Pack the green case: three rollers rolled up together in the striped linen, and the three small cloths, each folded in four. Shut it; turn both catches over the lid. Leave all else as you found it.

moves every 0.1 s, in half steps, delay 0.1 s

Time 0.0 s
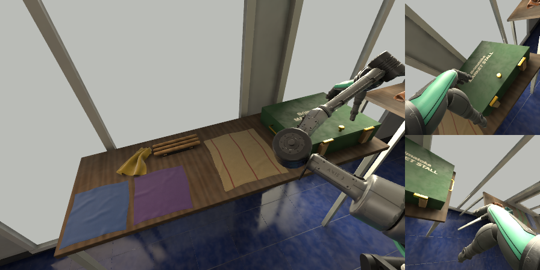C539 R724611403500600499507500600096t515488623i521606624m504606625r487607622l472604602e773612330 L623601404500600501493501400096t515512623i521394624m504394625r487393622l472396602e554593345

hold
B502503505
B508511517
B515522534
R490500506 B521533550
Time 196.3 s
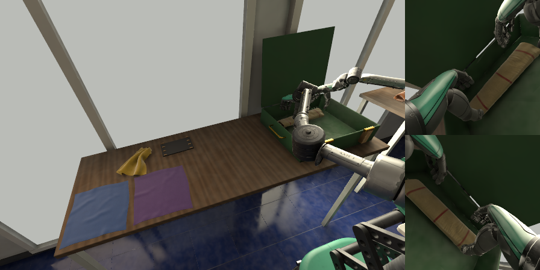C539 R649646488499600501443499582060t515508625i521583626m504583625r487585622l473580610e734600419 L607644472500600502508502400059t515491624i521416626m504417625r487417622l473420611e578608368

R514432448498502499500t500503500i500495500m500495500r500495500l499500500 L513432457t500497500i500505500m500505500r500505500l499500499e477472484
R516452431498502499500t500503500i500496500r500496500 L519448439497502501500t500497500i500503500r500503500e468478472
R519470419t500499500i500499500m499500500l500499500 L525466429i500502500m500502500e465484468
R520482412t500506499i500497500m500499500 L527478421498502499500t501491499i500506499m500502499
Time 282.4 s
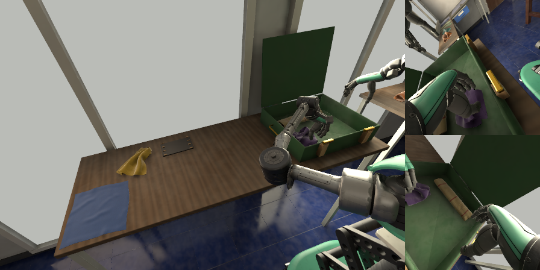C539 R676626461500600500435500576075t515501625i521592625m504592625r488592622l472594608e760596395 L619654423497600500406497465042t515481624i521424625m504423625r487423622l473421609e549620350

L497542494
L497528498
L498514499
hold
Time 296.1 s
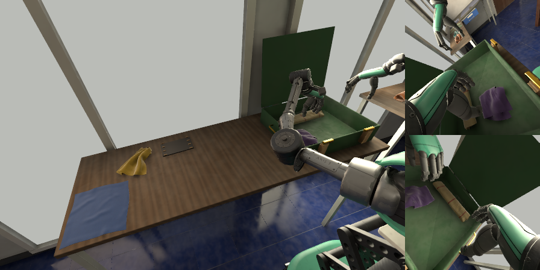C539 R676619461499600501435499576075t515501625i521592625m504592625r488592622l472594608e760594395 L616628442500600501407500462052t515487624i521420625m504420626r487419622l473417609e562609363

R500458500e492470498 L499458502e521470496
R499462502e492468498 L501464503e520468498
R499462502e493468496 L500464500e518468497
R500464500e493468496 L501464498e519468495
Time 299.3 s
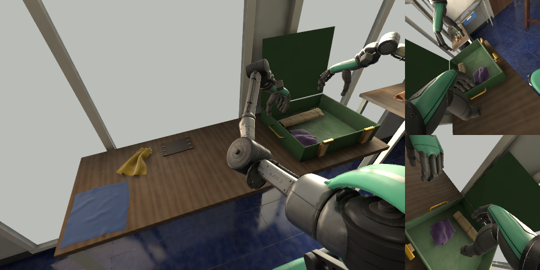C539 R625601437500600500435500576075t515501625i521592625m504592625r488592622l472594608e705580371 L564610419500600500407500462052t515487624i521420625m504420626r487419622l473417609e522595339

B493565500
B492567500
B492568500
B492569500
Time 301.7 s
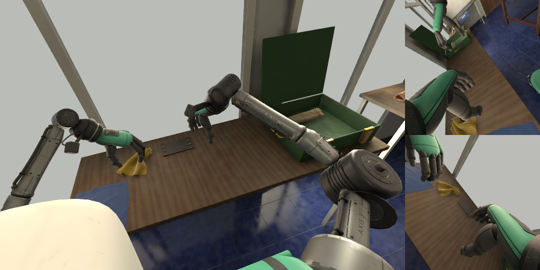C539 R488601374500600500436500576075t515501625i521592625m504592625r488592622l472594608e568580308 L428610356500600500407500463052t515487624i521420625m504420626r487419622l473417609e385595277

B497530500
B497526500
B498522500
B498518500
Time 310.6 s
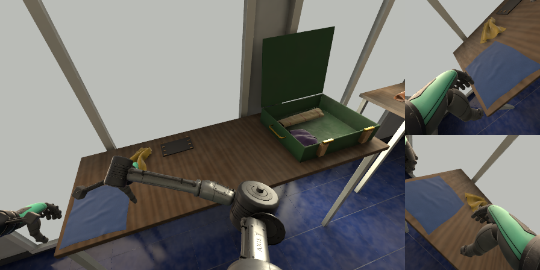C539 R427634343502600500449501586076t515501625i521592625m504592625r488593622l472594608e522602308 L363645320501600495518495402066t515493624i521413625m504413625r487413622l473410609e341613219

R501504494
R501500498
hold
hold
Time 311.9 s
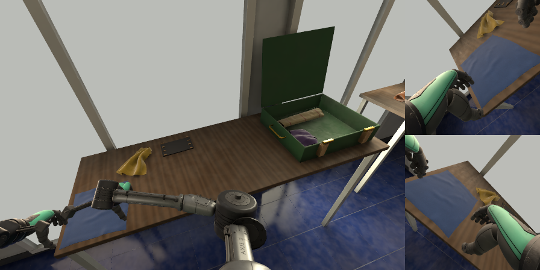C539 R414653335503600495454506589064t515507625i521586625m504587625r488588622l472590609e509610306 L363657319501600494518494402066t515494624i521413625m504413625r487413622l473410609e343617216

R466546483500502500500e467514493 L499532497
R473534487502502501500e473508494 L501524498
R480524491502502501500 L501516498
R491512495
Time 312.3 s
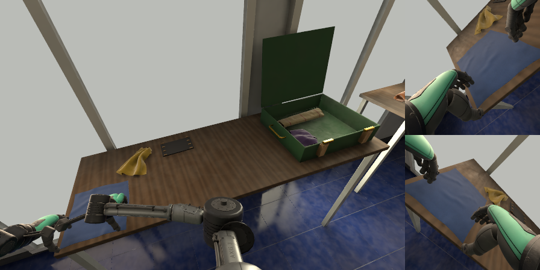C539 R408661332502600495456505589066t515506625i521587625m504587625r488588622l472590609e503612304 L363663319501600495518494402066t515494624i521413625m504413625r487413622l473410609e344618215

hold
R500498500 L500500500
hold
hold
hold
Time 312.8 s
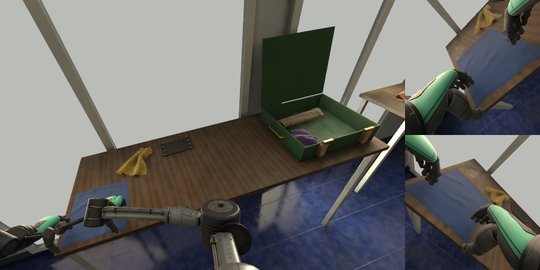C539 R407662331502600495456505590066t515506625i521587625m504587625r488588622l472590609e503613304 L363664319501600495518495402066t515494624i521413625m504413625r487413622l473410609e344618215

R500504500 L500502500
R500508500 L500504500
R500514500 L501510498
R500516500 L501512498
R501520498 L500514500
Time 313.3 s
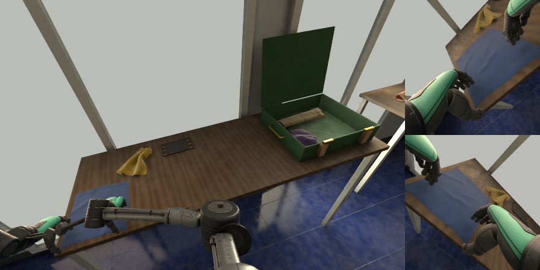C539 R407664331502600495456505590066t515506625i521587625m504587625r488588622l472590609e503613303 L363665319501600495518494402066t515494624i521413625m504413625r487413622l473410609e344619215

R501518498 L500512500
R500518500 L500512500
R500514500 L502510501
R500512500 L500508500
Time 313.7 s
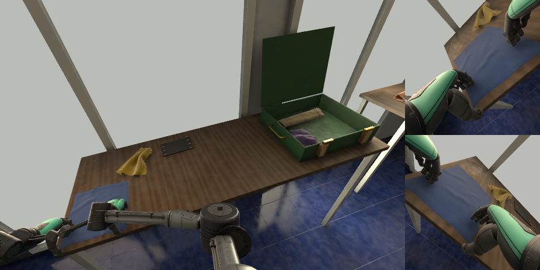C539 R407669331502600495456505590066t515506625i521587625m504587625r488588622l472590609e502615302 L363668319501600495518495402065t515494624i521413625m504413625r487413622l473410609e345620215

R500508500 L501508498
hold
hold
R508502498 L509506496
R519502495 L517506494
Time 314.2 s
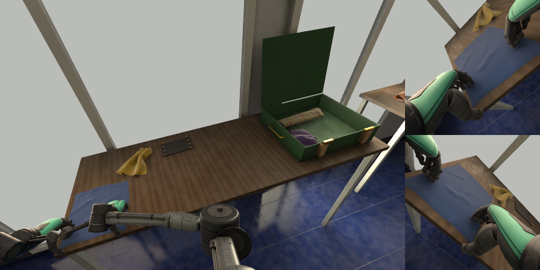C539 R407669331502600496456505590066t515506625i521587625m504587625r488588622l472590609e503615302 L363668319501600496518496402065t515494624i521413625m504414625r487413622l473410609e345620215

R532502493 L531506490m500498501
R539502492 L541504489e503504502
R544504495 L546504492
R544504500 L546504496
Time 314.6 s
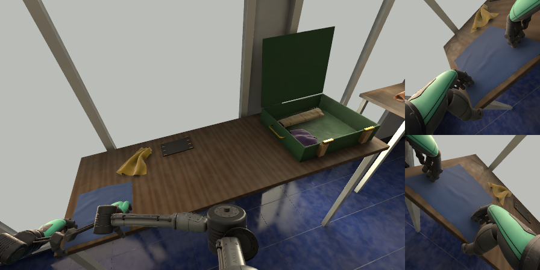C539 R413669330502600496456505589066t515506625i521587625m504588625r488588622l472590609e510616302 L369668318501600496518496402066t515494624i521413625m504412625r487413622l473410609e346621215

R544502504 L546504501
R545502505e541492501 L546504504
R545502505e541490501 L544504504m501501500
R545502505e542490499 L545504503
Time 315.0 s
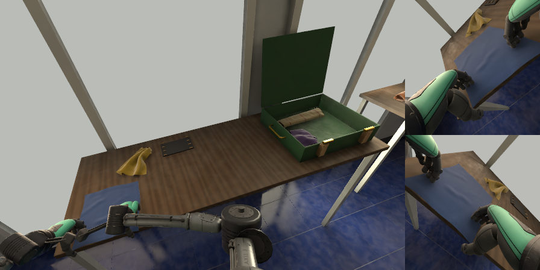C539 R420669330502600496456505589066t515506625i521587625m504588625r488588622l472590609e516615302 L377668318501600496518496402066t515494624i521413625m503412625r487413622l473410609e348623217

R544502504 L545504503
R546502504 L546504504m501500501
R546502501 L546504501
R545502498 L546504496
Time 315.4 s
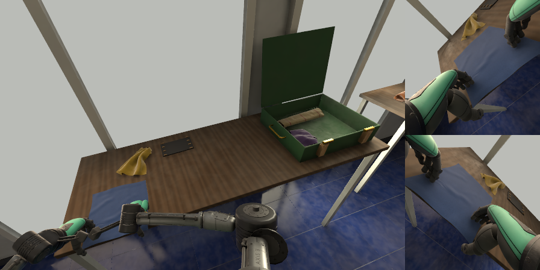C539 R430669331502600496456505590066t515506625i521587625m504588625r488588622l472590609e527613300 L386668319501600495518495402066t515494624i521413625m504413625r487413622l473410609e353627221

R539502492 L540504491
R533502491 L535504488
R526502492m500499500 L527504490
R519502495 L520504493m500500501
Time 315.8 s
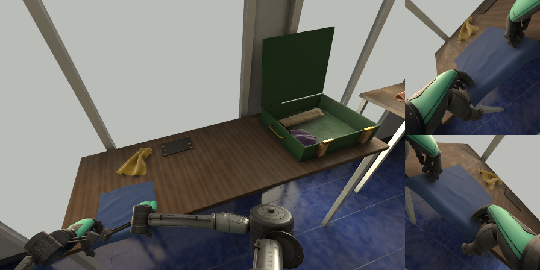C539 R437669329502600496456505590066t515506625i521587625m504588625r488588622l472590609e533612299 L394668317501600495518495402066t515494624i521413625m505413625r487413622l473410609e355629221

R511502497 L512504495
hold
hold
hold
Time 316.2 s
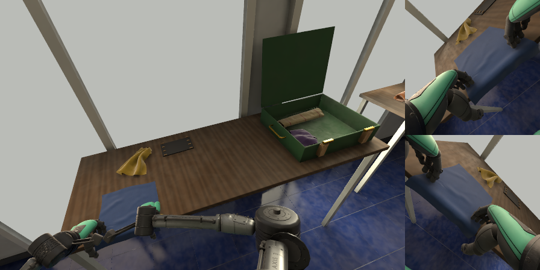C539 R439669329502600495456505590066t515506625i521587625m504587625r488588622l472590609e535612298 L396668317501600496518496402066t515494624i521413625m504412626r487413622l473410609e356629222

hold
Lm499500500
Rm500500501
R500500500500500500500t500495500i501506500m500505501r500505500l501502500 L501502498500500500500t500504500i500496500m500496499r500496500l500496499
R498496499505500503500m500506501 L501498498504500500500t500505500i500495500m500494500r500495500l500495498
R498492499511500504500i500504500m500507500l500502499 L500494500511500502500m501494500
R498492499518500508500m500503500l500502499 L500490500519500504500l499497499
R499494497522500510500m500500499 L501492498525500505500m500501500
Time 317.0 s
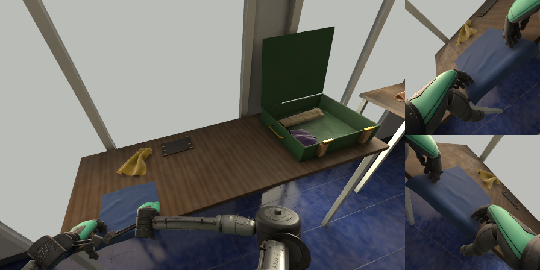C539 R439669329500600499456501590076t515502625i521592625m504593626r488592622l473592608e535612298 L396667317500600499518499402075t515498624i521408625m504407625r487408622l473408608e356629220

R499500497524500511500 L503498495528500504500
R499504497525500512500m500499500e515508486 L503506495528500504500
R502508497525500512500 L502510497525500505500
R502510497523500513500 L499510497525500505500
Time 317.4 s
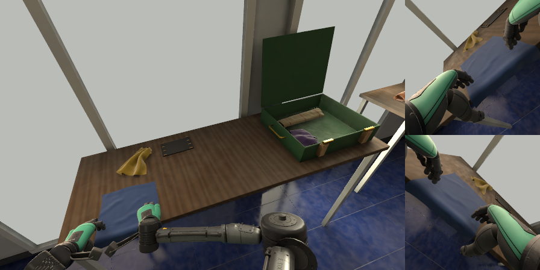C539 R438668329493599515456483588076t515501625i521592625m504593625r488593622l473594607e538614295 L396667317497599517518517403076t515499624i521408625m504408625r487408622l472406607e355630213

R502512497524500511500 L500510496528500504500
R502512497524500511500 L501510494528500504500
R505512496525500512500 L501512494527500506500
R504512498525500512500 L500512496527500506500e511506469
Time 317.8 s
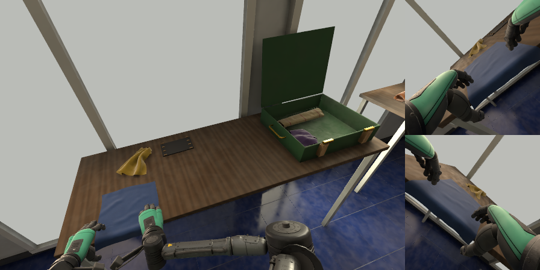C539 R438670329485594531458466584076t515501625i521592625m504593626r488593622l473594607e541617291 L396669317494594534517535408076t515499624i521408625m504408625r487408622l472406607e356631205

R504514498524500511500 L501514498528500504500
R501512498524500511500 L499512497526500503500
R502512497523500513500 L499512497526500503500
R501514498525500512500e496516486 L499512497527500506500
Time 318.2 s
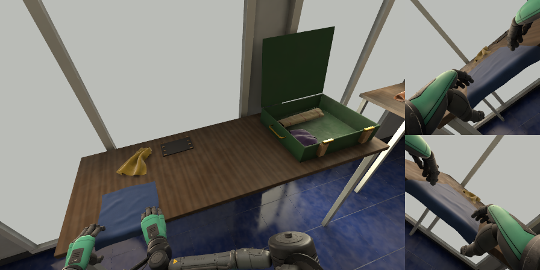C539 R439672329477586546462449577076t515501625i521592625m504593626r488593622l473594607e542620286 L396671317491586551516552416076t515499624i521408625m504408625r487408622l472406607e359633199

R500514500525500512500 L498514499527500506500
R500514504524500511500 L498514503525500505500
R498512511519500511500 L496512511523500504500
R496508519516500509500 L493510517519500504500
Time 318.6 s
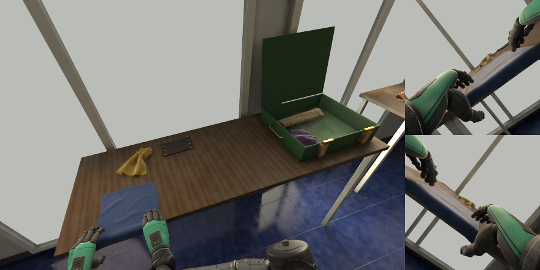C539 R439675330471575559467434567076t515501625i521592625m504593626r488593622l473594607e541624284 L396673317488575565513566426076t515499624i521408625m504408625r487408622l472406607e365636194

R494504519510500506500 L494506519511500502500
R494500519 L494502519506500501500
R496498516 L496498516
R497500510 L497498510
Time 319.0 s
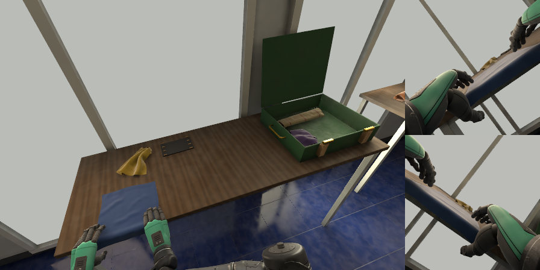C539 R437675334467568565470427561076t515501625i521592625m504593626r488593622l473594607e539625284 L394674322487568572512573433076t515499624i521408625m504408625r487408622l472406607e368638196

hold
hold
R500498500
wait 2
R499498502 L499498502
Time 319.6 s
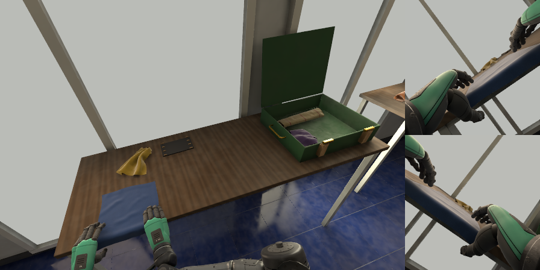C539 R437676335467569565470427562076t515501625i521592625m504593626r488593622l473594607e538625284 L394674322487568572512573433076t515499624i521408625m504408625r487408622l472406607e368638196

R500496504 L498496503
R499490506 L497490505
R498486508 L498486508
R497484505 L499484506
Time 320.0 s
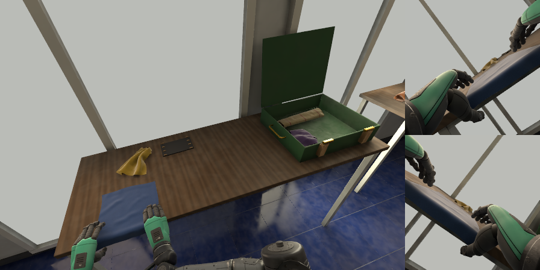C539 R437674336467569565470427562076t515501625i521592625m504593626r488593622l473594607e538625284 L394673323487568572512573433076t515499624i521408625m504408625r487408622l472406607e368638196

R499484502 L498484503
R500482500 L500482500
R501482498 L501482498
R501482498 L501482498
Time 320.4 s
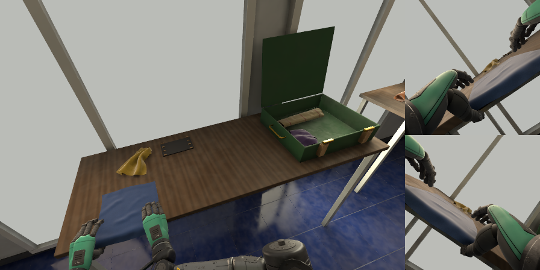C539 R436671336467569565470427562076t515501625i521592625m504593626r488593622l473594607e539624285 L393669324487568572512573433076t515499624i521408625m504408625r487408622l472406607e367637196

R501482498 L501482498
R501482498 L502482497
R502484497 L502484497
R500484496e503492506 L500484496
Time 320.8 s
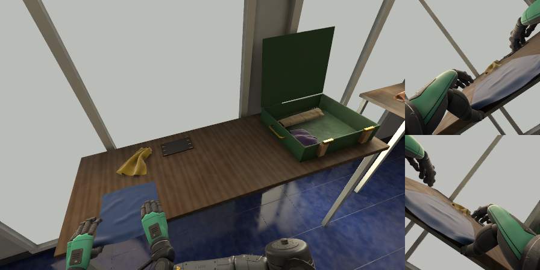C539 R437667336467569565470427562076t515501625i521592625m504593626r488593622l473594607e541623285 L394666323487568572512573433076t515499624i521408625m504408625r487408622l472406607e366637196

R502484497 L500484496
R500484496 L502484497
R501484498 L501486498
R501488498 L500488500
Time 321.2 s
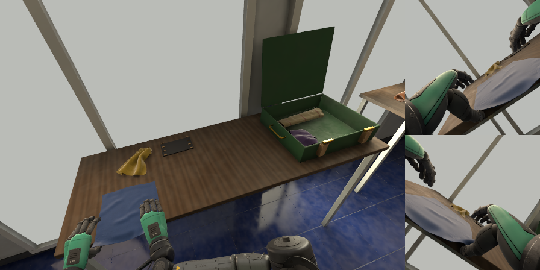C539 R437664335467569565470427562076t515501625i521592625m504593626r488593622l473594607e542622285 L394663323487568572512573433076t515499624i521408625m504408625r487408622l472406607e365636195

R500492500 L500490500
R500496500
hold
hold
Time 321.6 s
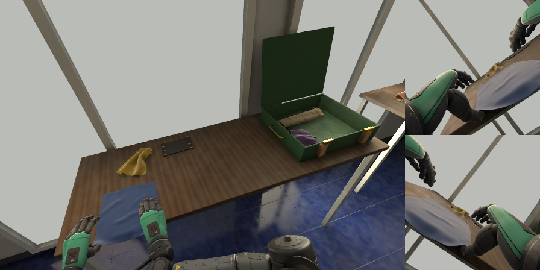C539 R437663335467569565470427562076t515501625i521592625m504593626r488593622l473594607e542621286 L394662323487568572512573433076t515499624i521408625m504408625r487408622l472406607e365636195

hold
R498502499 L500502500
R498506499 L500504500
R498510499 L503510499
R497512498 L504512500
R493510496 L506512501
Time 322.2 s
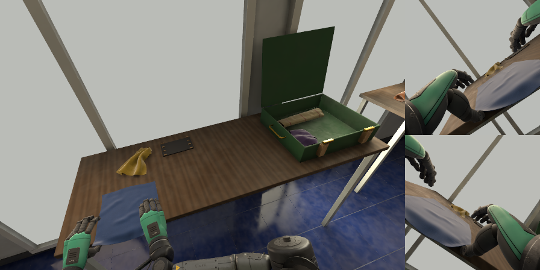C539 R437664335467569565470427562076t515501625i521592625m504593626r488593622l473594607e542622285 L394662323487568572512573433076t515499624i521408625m504408625r487408622l472406607e365636195

R491510495 L508508502
R493506496 L509504501
R494500494 L510500499
R496496495
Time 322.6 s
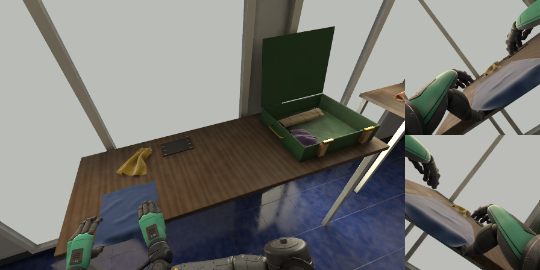C539 R435666334467569565470427562076t515501625i521592625m504593626r488593622l473594607e540623285 L396664323487568572512573433076t515499624i521408625m504408625r487408622l472406607e367637196

R498496496 L504496498
hold
R501498498
hold
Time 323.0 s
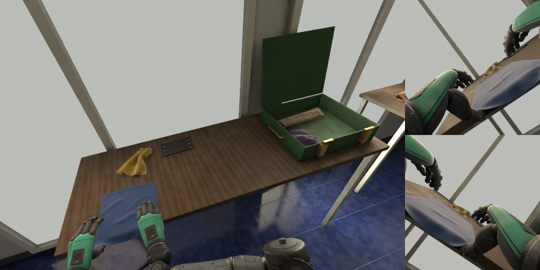C539 R435666333467569565470427562076t515501625i521592625m504593626r488593622l473594607e540624285 L396664322487568572512573433076t515499624i521408625m504408625r487408622l472406607e367637195

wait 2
Rt500504500i500495500m500495500r500495500l500490502 Lt500494500i500506500m500505500r500504500l500504502
R501502498 L501502498
R502502497t500504500i500495500m500495500r500495500l500491501 L502502497t500494500i500506500m500505500r500504500l500504501
R503504495t500504500i500495500m500495500r500495500l500495500 L501504494t500495500i500506500m500505500r500504500l500506501
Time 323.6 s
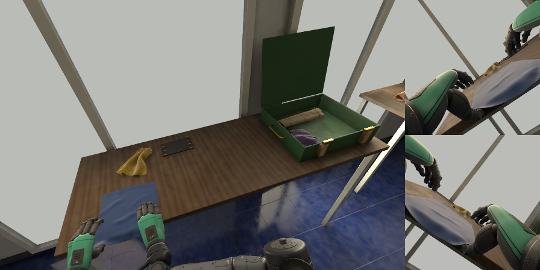C539 R435666333467569565470427562068t515505625i521587625m504588626r488588622l473583609e540624285 L396664322487568572512573433065t515493624i521414625m504413625r487412622l472410609e367637195

Rt500504500i500495500m500495500r500495500l500495500 L501504494t500495500i500505500m500505500r500504500l500506500
R502504497t500504500i500495500m500495500r500495500l500495500 L500504496t500495500i500505500m500505500r500505500l500505500
R503504495t500504500i500495500m500495500r500495500l500495500 L500502496t500496500i500505500m500505500r500505500l500504500
R501504494t500504500i500495500m500495500r500495500l500495500 L500502496t500496500i500505500m500505500r500505500l500505500
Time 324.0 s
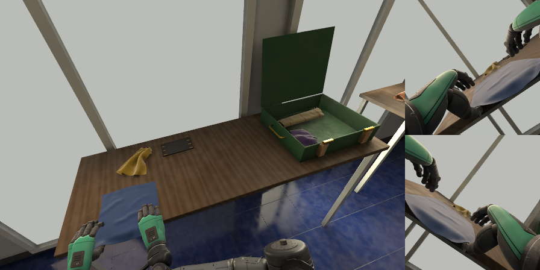C539 R435667332467569565470427562058t515509625i521582625m504582626r488582622l473578609e540624284 L397665321487568572512573433054t515488624i521420625m504418625r487417622l473417609e367637194

R501502494t500504500i500495500m500495500r500495500l500495500 L501502494t500496500i500505500m500505500r500505500l500505500
R501502494t500504500i500495500m500494500r500495500l500495500 L501504494t500496500i500505500m500505500r500505500l500505500
R503504495t500505500i500495500m500494500r500495500l500495500 L501504494t500496500i500505500m500505500r500505500l500505500e496498500
R502504497t500505500i500495500m500494500r500495500l500495500 L501504494t500496500i500505500m500505500r500505500l500505500e496498500
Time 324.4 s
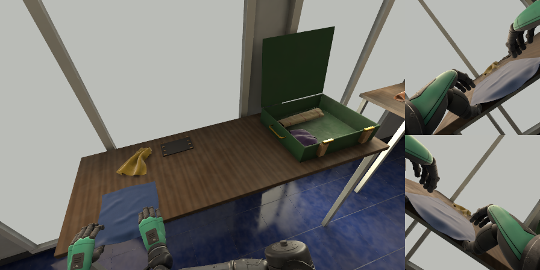C539 R436667331467569565470427562045t515514625i521575625m504574626r488575622l472570609e540624284 L397666320487568572512573433041t515483624i521427625m504425625r487424622l473424609e367637194

R502504497t500505500i500495500m500494500r500495500l500495500 L500502496t500496500i500505500m500505500r500506500l500505500e498498499
R503504495t500505500i500495500m500494500r500495500l500495500 L500504496t500496500i500505500m500505500r500506500l500505500e501498498
R503504495t500505500i500495500m500494500r500495500l500495500 L500504496t500496500i500505500m500505500r500506500l500505500
R503504495t500506500i500495500m500494500r500495500l500495500 L501504494t500496500i500505500m500505500r500506500l500505500
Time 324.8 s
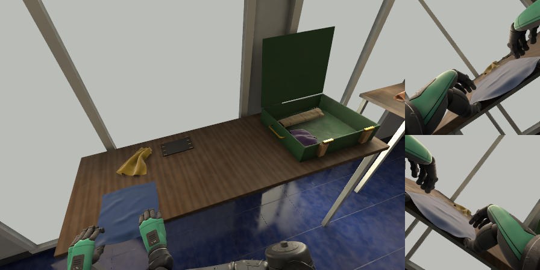C539 R436668330467569565470427562032t515521625i521568625m504567626r488568622l472564609e541624283 L397667319487568572512573433030t515478624i521433625m504432626r487431622l473430609e367636193

R503504495t500506500i500495500m500494500r500495500l500495500 L501504494t500496500i500505500m500505500r500506500l500505500
R503504495t500506500i500495500m500494500r500495500l500495500 L501504494t500496500i500505500m500506500r500506500l500505500
R501502494t500506500i500495500m500494500r500495500l500495500 L501504494t500496500i500505500m500506500r500506500l500505500
R501502494t500506500i500495500m500494500r500495500l500495500 Lt500496500i500505500m500506500r500506500l500505500
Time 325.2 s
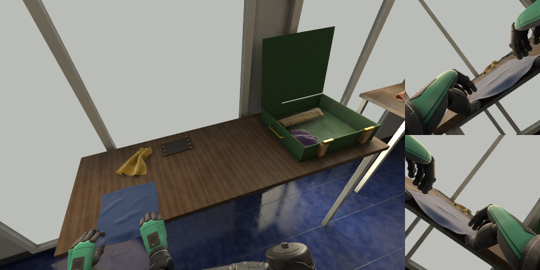C539 R437669329467569565470427562019t515527625i521563626m504560626r488563622l472558609e541624283 L397667318487568572512573433020t515474624i521439625m504438626r487438622l473436609e367636192

R503502495t500506500i500495500m500494500r500495500l500495500 L500502496t500495500i500505500m500506500r500506500l500505500
R502504497t500506500i500494500m500494500r500495500l501495500 L500502496t500495500i500505500m500506500r500506500l500505500
R502504497t500506500i500494500m500494500r500495500l501495500 L501504494t500495500i500505500m500506500r500506499l500505500
R502504497t500506500i500494500m500494500r500495500 L503504495t500495500i500506500m500506500r500506499l500505500
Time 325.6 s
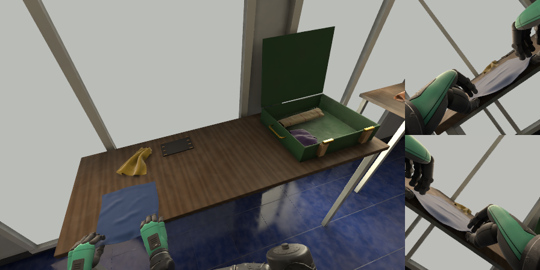C539 R437670328467569565470427562003t515535625i521555626m504551626r488556622l472551609e541625282 L397668317487568572512573433006t515467624i521446626m504446626r487446622l473443609e367636192

R503502495t500506499i500494499m500495499r500495500 L501504494t500495500i500506499m500506499r500506500l500505500
R503502495t500507500i500493499r500495500l500499500 L500502496t500495500i500506498m500505499r500505500l500505500
R502502497t500508500r500494500 L499502497t500495500l500505500
R501502498t500509497m500496498 L501502498t500493500
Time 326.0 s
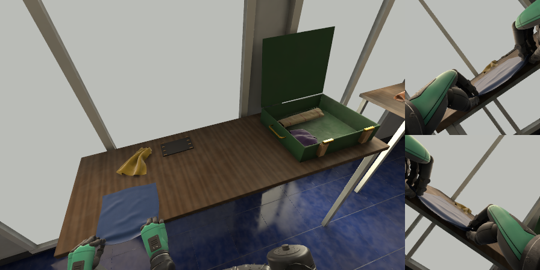C539 R438670327467569565470427562000t515538626i521551626m504549626r488549622l473549609e541625282 L398669316487568572512573433000t515465625i521450625m504451626r487453622l472449609e367636191

Rt501520492i499489496m500494497 Lt500496499i500501500m500501499
Rt503530486i498483493m501491495 Lt501485495i499506498m501505498
Rt503532485i498482492m501491495 Lt502475490i498513495m501508496
Rt503531485 Lt503468485i498517492m501510495
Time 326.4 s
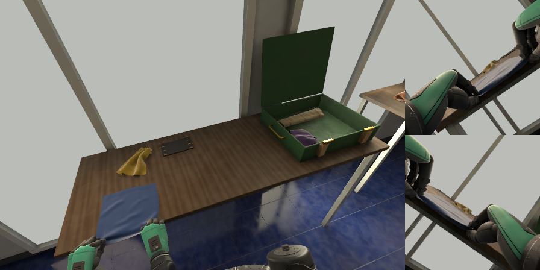C539 R438670327467569565470427562000t515540625i521551626m504547626r488547622l473549609e541625282 L398669316487568572512573433000t515463625i521449626m504452626r487453621l473451609e367636191

hold
hold
hold
R499494502 L499492502t504469486
R500488504498500499500 L498486503498500499500
